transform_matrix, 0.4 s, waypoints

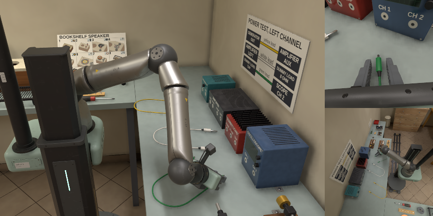R -236 -510 23, 46 -68 -57, -83 -56 0, 27. Camera -948 -229 681, 88 -11 -47, -13 -99 0
matrix: 0.320 -0.827 0.462 -0.236 -0.472 -0.563 -0.679 -0.510 0.821 -0.001 -0.570 0.023; gripper: 0.027

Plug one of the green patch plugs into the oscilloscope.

matrix: 0.319 -0.833 0.452 -0.234 -0.481 -0.553 -0.680 -0.512 0.817 0.000 -0.577 0.017; gripper: 0.024
